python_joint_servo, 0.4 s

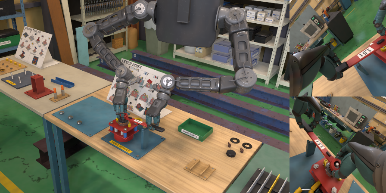R joints 22 67 -71 124 1 -48 82, 385 -212 142, 5 11 -99, 99 9 6, 40, tips 14 18 124, 23 73 126, 6 73 125, -10 43 56. L joints 43 24 -82 104 10 -75 63, 451 -16 161, 4 10 -99, -95 32 0, 22, tips 15 -25 124, 24 -62 126, 7 -61 125, -10 -43 56. Torso joints 607. Base. Camera 1581 371 947, -83 -32 -46, -37 93 2
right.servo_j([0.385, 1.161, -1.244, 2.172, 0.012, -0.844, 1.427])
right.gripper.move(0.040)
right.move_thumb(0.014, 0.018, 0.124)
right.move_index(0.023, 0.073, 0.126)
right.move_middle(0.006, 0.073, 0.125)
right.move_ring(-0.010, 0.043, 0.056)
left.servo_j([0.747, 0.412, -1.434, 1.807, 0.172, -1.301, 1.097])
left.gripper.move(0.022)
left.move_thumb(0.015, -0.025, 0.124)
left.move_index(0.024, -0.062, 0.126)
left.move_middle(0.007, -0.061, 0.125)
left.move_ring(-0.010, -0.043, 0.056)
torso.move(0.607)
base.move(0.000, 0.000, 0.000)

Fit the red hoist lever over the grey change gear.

right.servo_j([0.380, 1.155, -1.244, 2.164, 0.002, -0.840, 1.431])
right.gripper.move(0.025)
right.move_thumb(0.018, 0.039, 0.119)
right.move_index(0.022, 0.062, 0.123)
right.move_middle(0.006, 0.065, 0.123)
left.servo_j([0.748, 0.411, -1.434, 1.807, 0.174, -1.302, 1.095])
left.gripper.move(0.007)
left.move_thumb(0.016, -0.046, 0.118)
left.move_index(0.023, -0.053, 0.124)
left.move_middle(0.006, -0.050, 0.120)
